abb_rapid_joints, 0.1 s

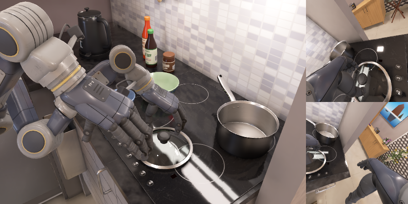R joints -62 73 42 88 -59 -98 -6, 521 16 249, 0 0 -100, 100 0 0, 96, tips 15 -12 123, 21 106 124, 4 106 125, -13 107 122, -28 104 102. L joints -24 46 45 93 -17 -91 -28, 573 245 87, 0 0 -100, -100 0 0, 62, tips 15 -8 125, 21 -85 126, 4 -85 125, -12 -85 122, -28 -86 109. Torso joints 625. Camera 663 -298 576, -18 79 -58, 98 20 -2
T_ROB_R: MoveAbsJ [-61.7,73.4,41.6,87.9,-59.3,-98.1,-5.7], vmax, fine, tool0;
T_ROB_R: g_MoveTo 96.0;
T_ROB_R: Set_thumb [14.9,-12.0,123.1];
T_ROB_R: Set_index [21.1,105.6,124.2];
T_ROB_R: Set_middle [3.9,106.3,125.3];
T_ROB_R: Set_ring [-12.6,106.7,121.6];
T_ROB_R: Set_little [-28.2,104.3,102.2];
T_ROB_L: MoveAbsJ [-23.7,45.6,45.1,93.3,-17.4,-90.9,-27.8], vmax, fine, tool0;
T_ROB_L: g_MoveTo 61.9;
T_ROB_L: Set_thumb [15.2,-7.9,124.6];
T_ROB_L: Set_index [21.0,-84.9,125.7];
T_ROB_L: Set_middle [4.1,-84.8,125.4];
T_ROB_L: Set_ring [-12.4,-85.1,121.6];
T_ROB_L: Set_little [-27.7,-86.3,109.0];
Set_torso [624.7];

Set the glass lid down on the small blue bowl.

T_ROB_R: MoveAbsJ [-61.8,73.4,41.7,88.0,-59.3,-98.0,-5.7], vmax, fine, tool0;
T_ROB_L: MoveAbsJ [-25.0,43.4,47.3,92.6,-16.3,-87.8,-28.1], vmax, fine, tool0;
T_ROB_L: g_MoveTo 42.9;
T_ROB_L: Set_thumb [15.2,-17.9,124.6];
T_ROB_L: Set_index [21.0,-73.9,125.7];
T_ROB_L: Set_middle [4.1,-72.8,125.4];
T_ROB_L: Set_ring [-12.4,-73.1,121.6];
T_ROB_L: Set_little [-27.7,-73.3,109.0];
